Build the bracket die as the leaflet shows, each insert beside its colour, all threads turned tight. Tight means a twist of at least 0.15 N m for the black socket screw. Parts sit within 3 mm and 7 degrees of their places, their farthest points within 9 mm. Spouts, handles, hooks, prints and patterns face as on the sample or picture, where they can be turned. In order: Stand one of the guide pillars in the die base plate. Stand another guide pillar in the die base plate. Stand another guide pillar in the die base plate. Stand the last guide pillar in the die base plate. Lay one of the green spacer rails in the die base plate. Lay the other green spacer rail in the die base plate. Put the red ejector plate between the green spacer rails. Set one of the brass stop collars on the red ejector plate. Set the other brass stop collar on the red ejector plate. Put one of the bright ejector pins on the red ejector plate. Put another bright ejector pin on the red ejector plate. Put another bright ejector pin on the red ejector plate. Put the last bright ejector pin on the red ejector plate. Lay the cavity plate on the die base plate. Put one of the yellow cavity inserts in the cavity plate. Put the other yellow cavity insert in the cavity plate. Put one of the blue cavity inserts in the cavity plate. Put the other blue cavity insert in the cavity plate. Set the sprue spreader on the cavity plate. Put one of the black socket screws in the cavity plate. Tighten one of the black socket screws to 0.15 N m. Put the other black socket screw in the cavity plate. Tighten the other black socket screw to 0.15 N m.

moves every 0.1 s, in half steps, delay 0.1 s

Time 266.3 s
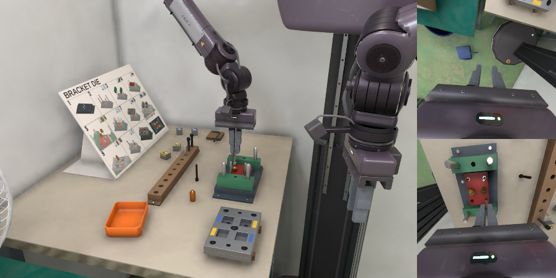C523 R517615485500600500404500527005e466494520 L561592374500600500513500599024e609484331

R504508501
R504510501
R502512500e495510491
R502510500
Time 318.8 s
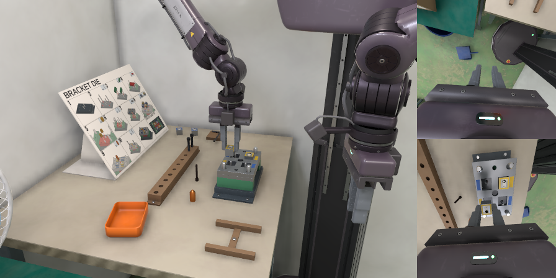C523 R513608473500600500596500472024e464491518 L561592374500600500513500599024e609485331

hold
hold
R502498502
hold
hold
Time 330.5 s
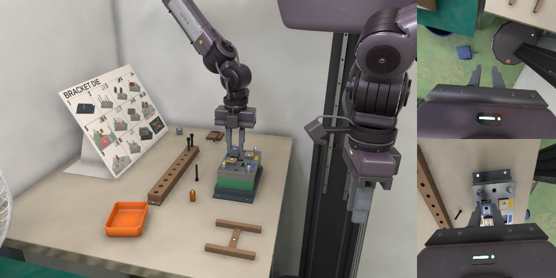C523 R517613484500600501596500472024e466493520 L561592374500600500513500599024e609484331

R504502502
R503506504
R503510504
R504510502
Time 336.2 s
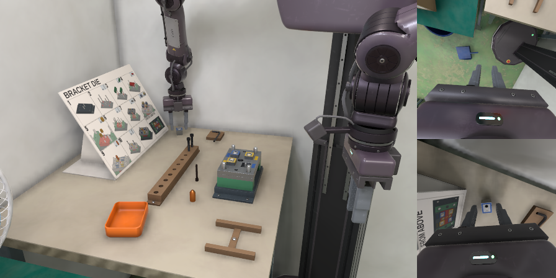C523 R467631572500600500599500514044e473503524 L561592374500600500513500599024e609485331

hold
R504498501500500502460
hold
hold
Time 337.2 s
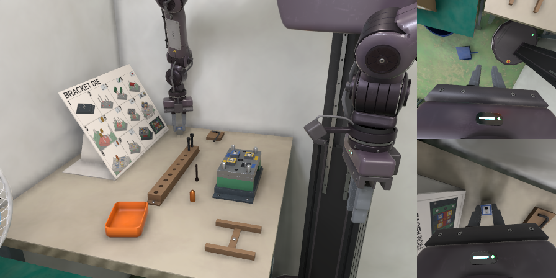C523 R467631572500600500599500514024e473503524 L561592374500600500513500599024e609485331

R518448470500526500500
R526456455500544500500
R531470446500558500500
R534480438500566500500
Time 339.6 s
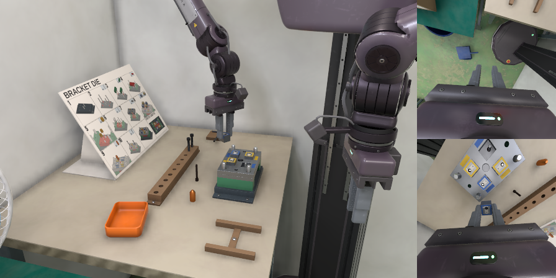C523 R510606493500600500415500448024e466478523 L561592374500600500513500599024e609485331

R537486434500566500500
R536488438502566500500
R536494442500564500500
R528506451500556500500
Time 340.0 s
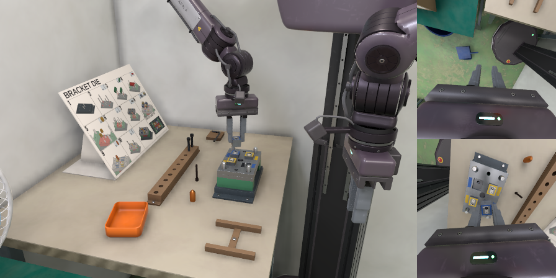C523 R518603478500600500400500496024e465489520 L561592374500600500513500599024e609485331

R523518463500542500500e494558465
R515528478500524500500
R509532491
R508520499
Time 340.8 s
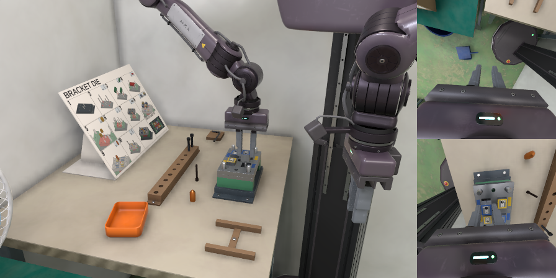C523 R523609469500600500404500528024e464503512 L561592374500600500513500599024e609485331

hold
R502500502
hold
R502500502
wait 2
R502502502
R502506502
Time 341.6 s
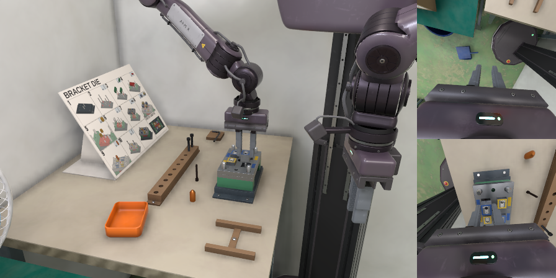C523 R523610469500600500404500528024e464503512 L561592374500600500513500599024e609485331

R502508500
R502508500
R502510502
R504510502
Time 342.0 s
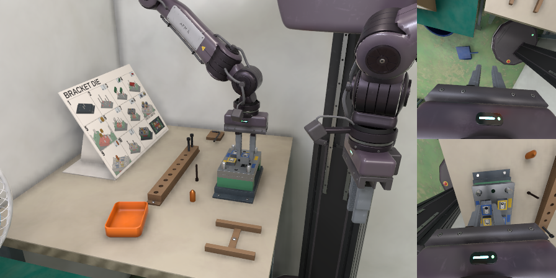C523 R523612469500600500404500528024e464504512 L561592374500600500513500599024e609485331

R504506501
R502500500500500498500
hold
hold
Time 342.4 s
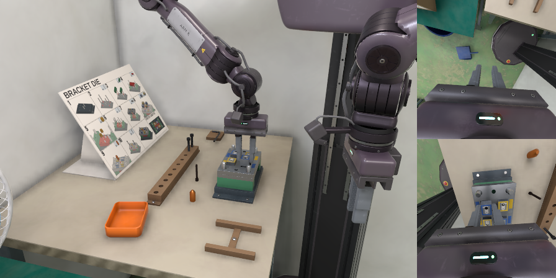C523 R523613469501600500404501528024e464505511 L561592374500600500513500599024e609485331

R506502503502500502500
R508506503
R506508503
R502510502
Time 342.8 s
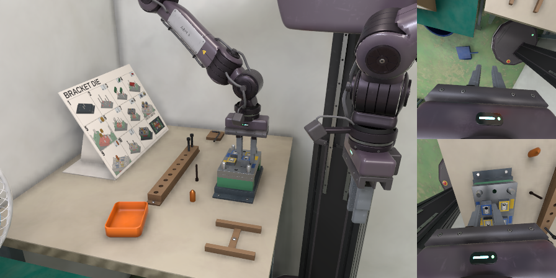C523 R523614469500600501404500528024e465506511 L561592374500600500513500599024e609485331

R502514502
R502516502
R502518502
R502518502
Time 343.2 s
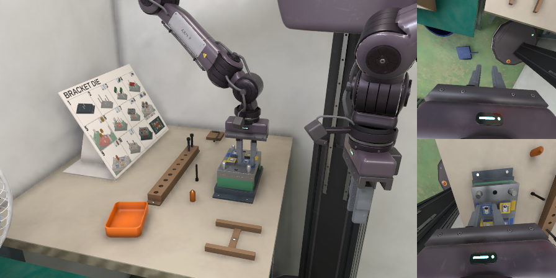C523 R523617469500600501404500528024e465508510 L561592374500600500513500599024e609485331

R502514502
hold
R502510502
R502504502
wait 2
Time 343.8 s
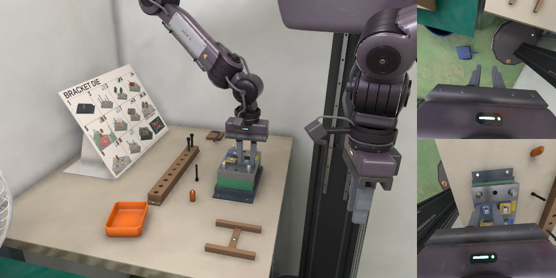C523 R523617469500600501404500528024e465508510 L561592374500600500513500599024e608485331

hold
R502502502500500500510
R504500502500500500508
R504498502
hold
R502498500
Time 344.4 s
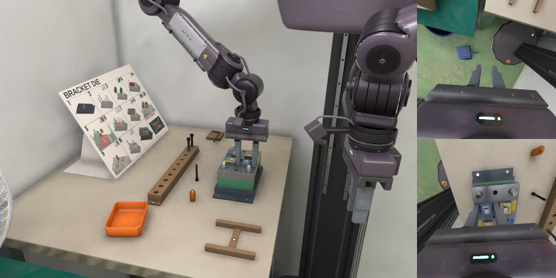C523 R524617469500600501404500528034e465508510 L561592374500600500513500599024e609485331

R502496500
R502484500
R498470502500500500504
R490456497498500500500
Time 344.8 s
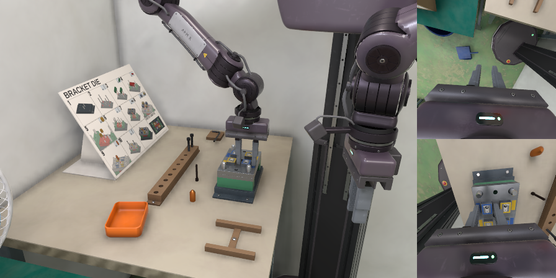C523 R524615469500600501404500528032e465507511 L561592374500600500513500599024e609485331

R479450491496500501500
R460470483489500505500
R443498474485500506500
R427518470481500506500
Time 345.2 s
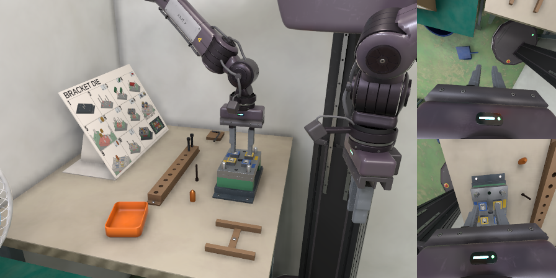C523 R518606466499600497404500528036e464498514 L561592374500600500513500599024e609485331

R418526465479500505500
R414528463479500505500
R416528461479500507500
R426532466481500508500
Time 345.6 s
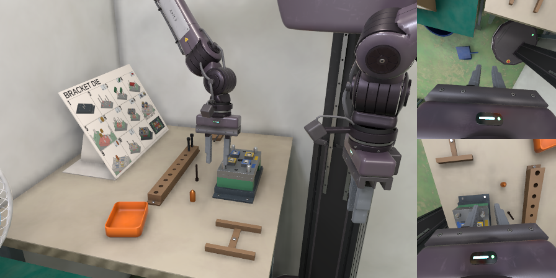C523 R500612459495598482404500527036e463492517 L561592374500600500513500599024e609485331

R439534474483500506500
R462532483
R485528492
R498516498
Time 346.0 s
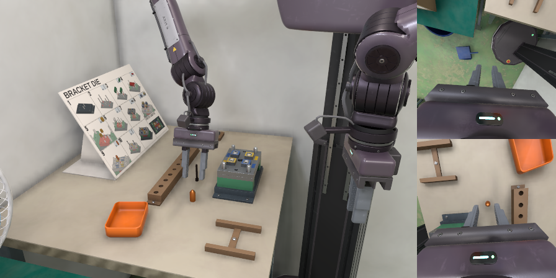C523 R486619453492595471404500527036e463495515 L561592374500600500513500599024e609485331

hold
hold
hold
R502516500498498500500
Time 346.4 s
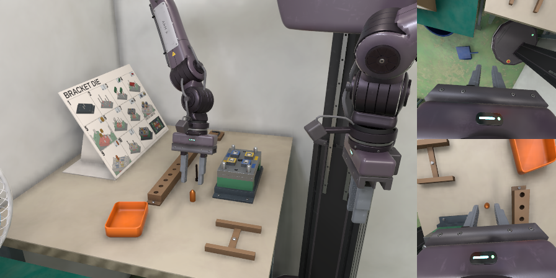C523 R486621452491595471404500527036e463496515 L561592374500600500513500599024e609485331

R502532500
R502536500e499530480
R502534498500500500464
R502522498
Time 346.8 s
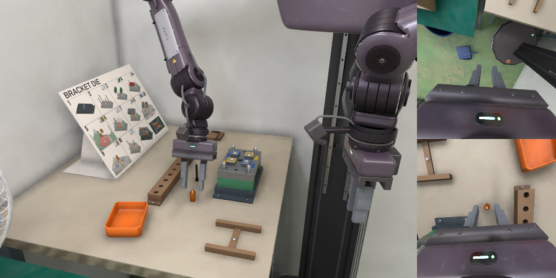C523 R486627452492595470404500526036e463501512 L561592374500600500513500599024e609485331

R504510502
hold
hold
R502498500
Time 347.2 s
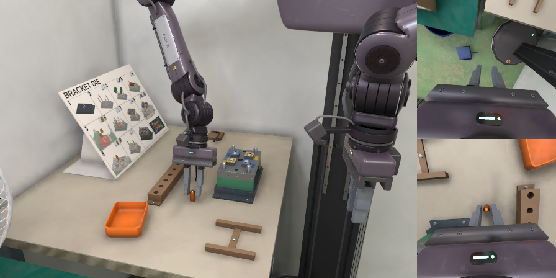C523 R486630452492595470404500527016e463503511 L561592374500600500513500599024e609485331

hold
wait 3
R502496498
hold
R502498500
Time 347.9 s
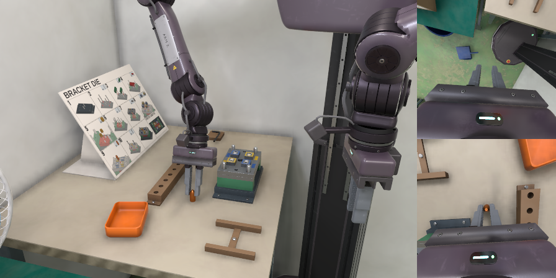C523 R486630452492595470404500526015e463503511 L561592374500600500513500599024e609485331

hold
hold
R504484501
R504466501
R502440500
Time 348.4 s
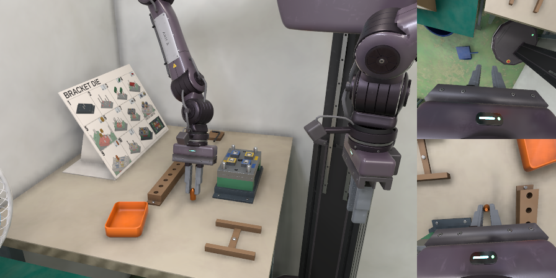C523 R486628452492595470404500527015e463502511 L561592374500600500513500599024e609485331

R504420502
R513414510
R526422515
R547448530
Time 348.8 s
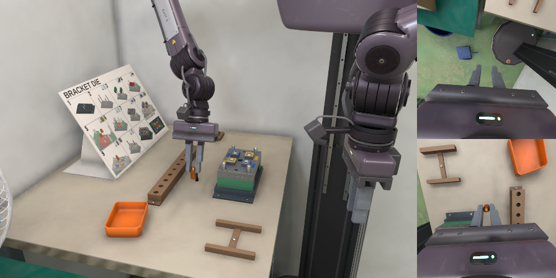C523 R488611453492595470404500527015e463490517 L561592374500600500513500599024e609485331

R565474545
R574486550
R580490555
R581490557500502502500
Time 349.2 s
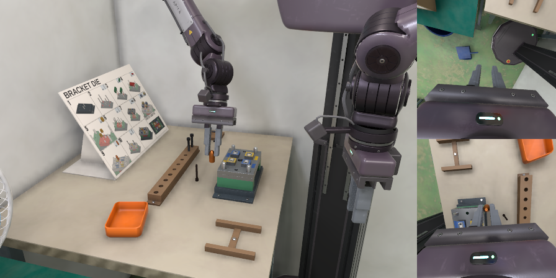C523 R501605463492595470404500526015e465485521 L561592374500600500513500599024e609485331

R580492555
R569504545
R552516535
R531526522
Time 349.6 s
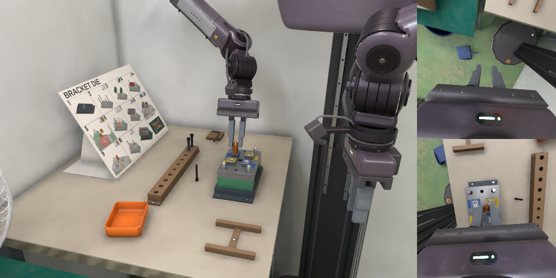C523 R517605474491595471404500527015e467494521 L561592374500600500513500599024e609485331

R513528510e503530490
R504518502e495514489
Re498502498
hold
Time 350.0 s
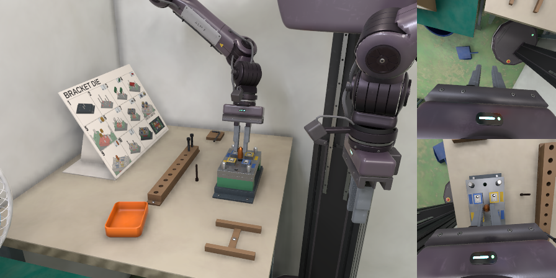C523 R520610476491595470404499527015e468501519 L561592374500600500513500599024e609485331

hold
R504502502498500498500
R505506505
R504508502500500498500
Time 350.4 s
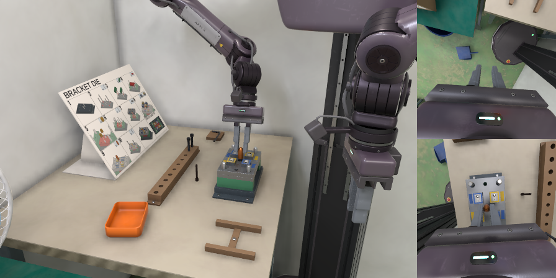C523 R520611476492595470404501527015e468500520 L561592374500600500513500599024e609485331

R504506501
R502508500
R502510500
hold
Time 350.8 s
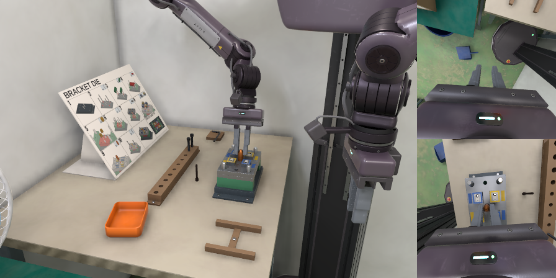C523 R520613476493595470404501527015e468501519 L561592374500600500513500599024e609485331

hold
hold
R504508502
R504516502
R504520502
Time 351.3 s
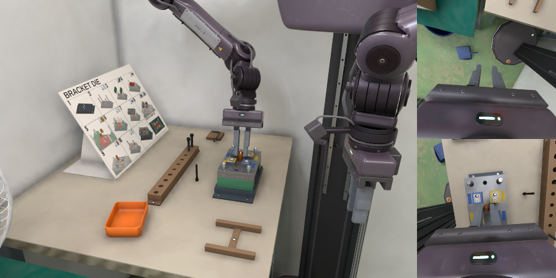C523 R520614476493595470404501527015e468502519 L561592374500600500513500599024e609485331

R504520502
R504516502
hold
R504508502
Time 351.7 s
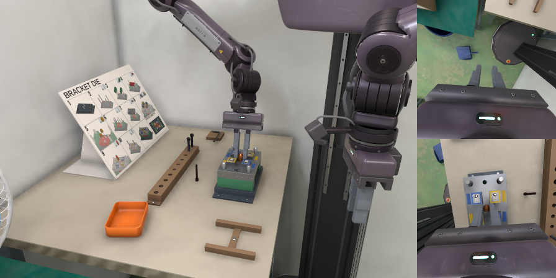C523 R520615476492595470404501527015e469504519 L561592374500600500513500599024e608485331

R504502502
hold
hold
hold
R502498500500500500500
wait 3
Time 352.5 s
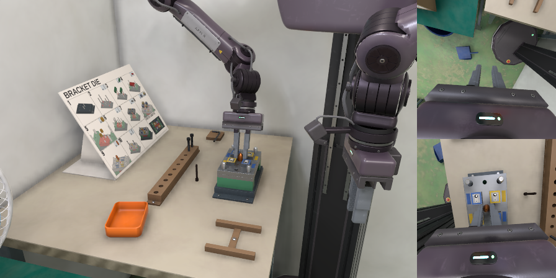C523 R520615476492595470404501527015e469504519 L561592374500600500513500599024e609485331

R502500500500500500510
hold
R502500502
R502500502502500500500
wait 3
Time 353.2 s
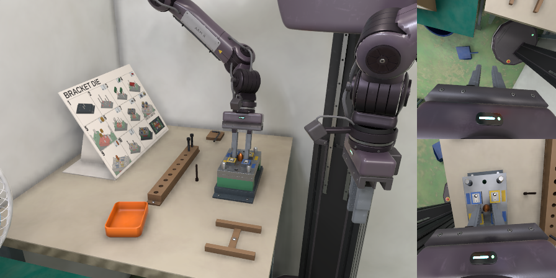C523 R520615477492595471404501527025e469503519 L561592374500600500513500599024e609485331

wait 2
R504498501
R504496501
R502486500
R500472502500500500503
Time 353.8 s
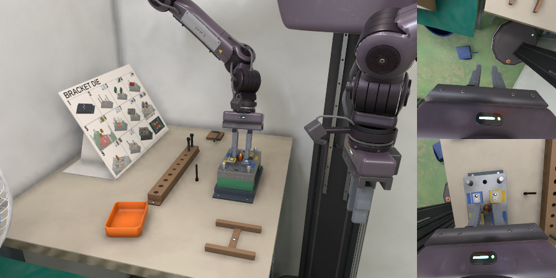C523 R520615477492595471404501527025e469503519 L561592374500600500513500599024e609485331

R493456511
R483444522502500498500
R464456542508500497500
R448480560512498498500
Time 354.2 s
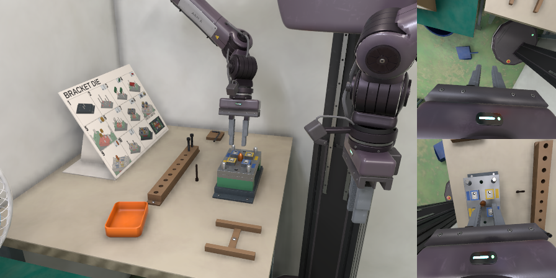C523 R517605480494596472404501527028e467493521 L561592374500600500513500599024e609485331

R439498569514498498500
R436504572515500496500
R436506576515500496500
R434506576515500496500
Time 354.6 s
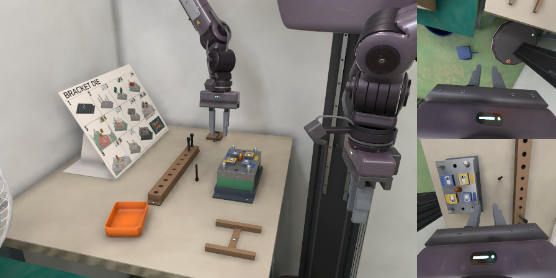C523 R503604495496598483404501527028e467474523 L561592374500600500513500599024e609485331

R434506574515500496500
R434506572514500498500
R439510569514500498500
R448516562515500496500
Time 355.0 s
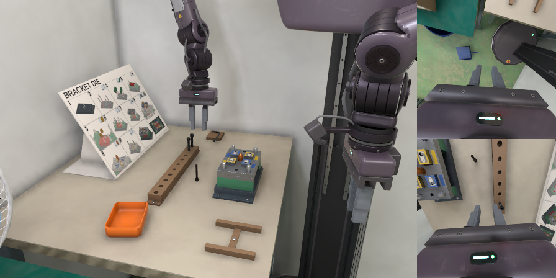C523 R487606512498600494404500527028e468464523 L561592374500600500513500599024e609485331

R464522544510500497500
R483526520
R495518505
R500506502
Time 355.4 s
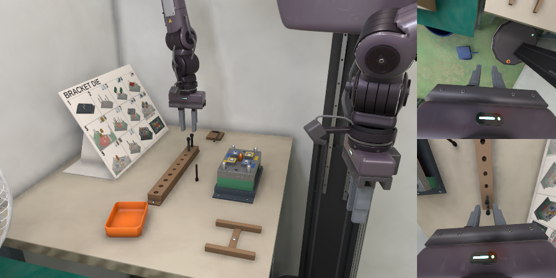C523 R480611519500600500404501527028e468466523 L561592374500600500513500599024e609485331

R504500501
hold
hold
hold
R502510500
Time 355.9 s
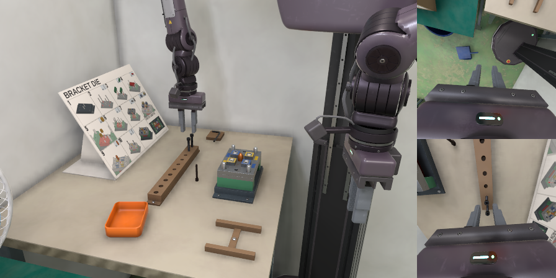C523 R480611519500600500404500527028e468467523 L561592374500600500513500599024e609485331

R500522498
R500528498
R502526498500500500472
R502516500
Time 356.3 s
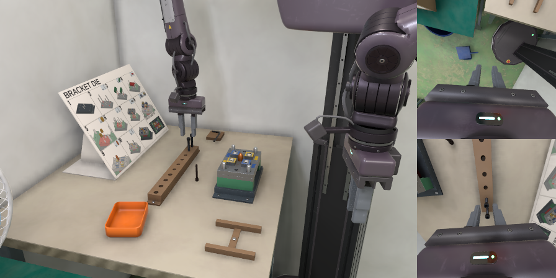C523 R480616519500600500404500527028e467472523 L561592374500600500513500599024e609485331

R502506502
R504502501
hold
hold
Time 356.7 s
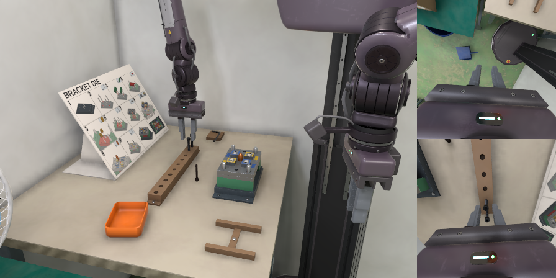C523 R480618519500600500404500527019e466474523 L561592374500600500513500599024e609485331

hold
hold
hold
R502482500
R502462500
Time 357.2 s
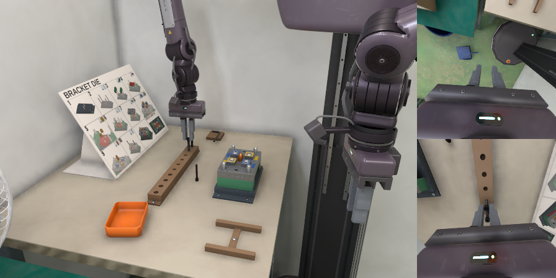C523 R480618519500600500404500527012e466474523 L561592374500600500513500599024e609485331

R504436497e517436508
R512418487500496500500
R524426467500484500500
R537446446500468500500
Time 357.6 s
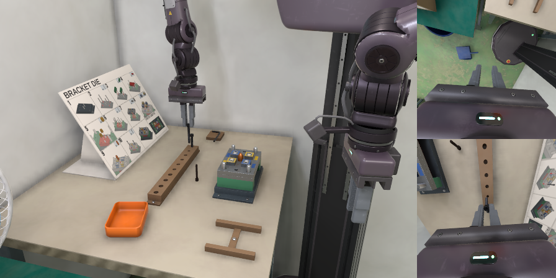C523 R481603517500600500403500524012e470461524 L561592374500600500513500599024e609484331

R548468428500458500500
R555486418500456500500
R557494415498454500500
R555494414498454500500
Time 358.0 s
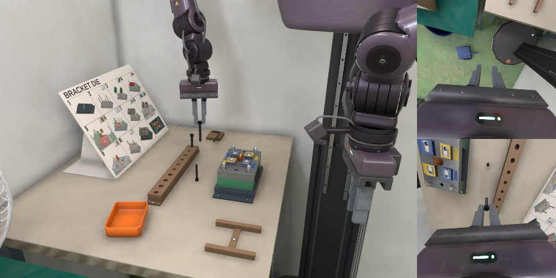C523 R492598500500600500400500493012e470457523 L561592374500600500513500599024e609485331

R557492415500454500500
R558492413500454500500
R558494413500456500500
R557494415500454500500
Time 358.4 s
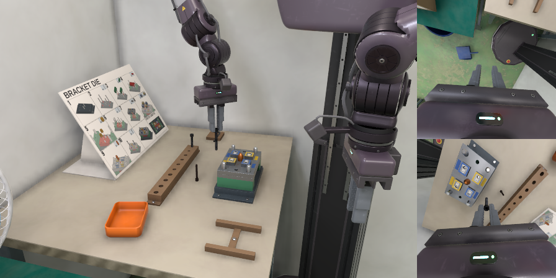C523 R504596481501600500409501458012e467469523 L561592374500600500513500599024e608485331

R553500420500454500500
R545508431500458500500
R532518454500474500500
R517522476500490500500
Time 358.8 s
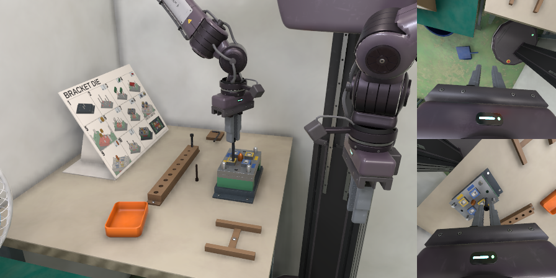C523 R515597464501600500427501432012e463493516 L561592374500600500513500599024e609485331

R509516493
hold
hold
hold
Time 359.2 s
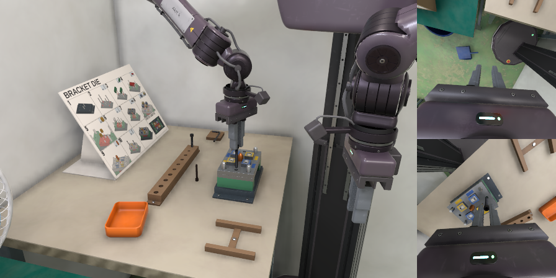C523 R516600462501600500428501430012e464500513 L561592374500600500513500599024e609484331

hold
hold
R502502500500500502500
R502502498
R502502500
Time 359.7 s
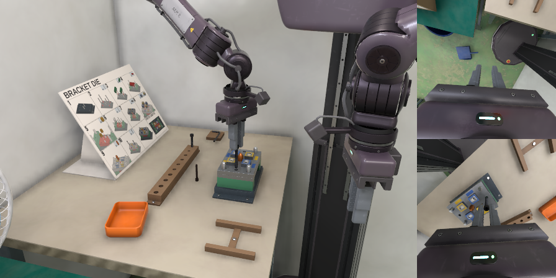C523 R516600462500600500428500430012e464500513 L561592374500600500513500599024e609485331

R502504500
R502506502
R502506502
R504506502
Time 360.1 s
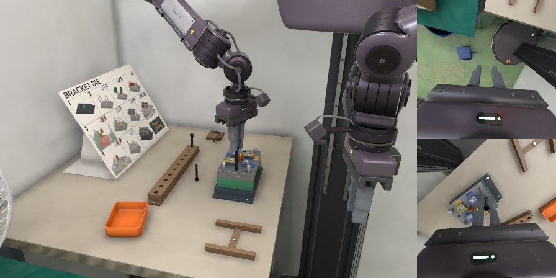C523 R516602462500600500428500430012e464501513 L561592374500600500513500599024e609485331

R504508501
R502518500
R502528502
R502530502
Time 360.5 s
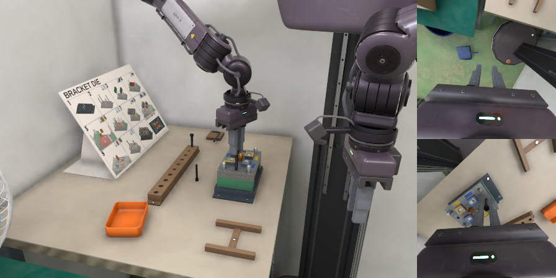C523 R516605462500600501428500430012e464502513 L561592374500600500513500599024e609485331

R502530500
R502532500
R504530501
R504526501
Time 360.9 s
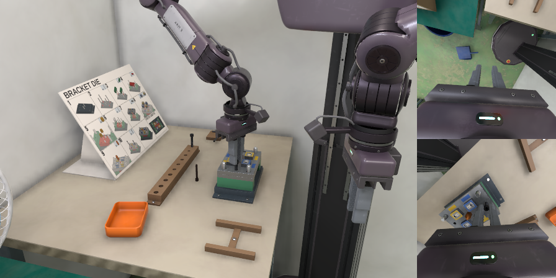C523 R516612462500600501428500430012e465505512 L561592374500600500513500599024e609485331

R502520502500506500500
R502510502500540500500e501506496
R504502502502576500500e502506500
R504502502502594500500
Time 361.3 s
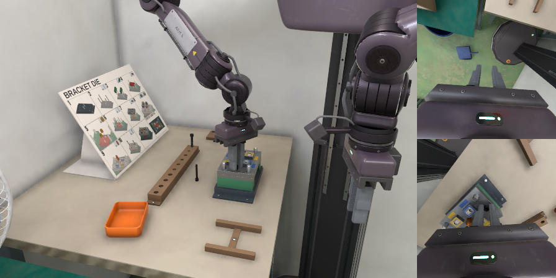C523 R516615462500600500416500446012e466507511 L561592374500600500513500599024e609485331

R504502502500596500500
R504502502500596500500
R504502502500598498500
R504502502500596498500
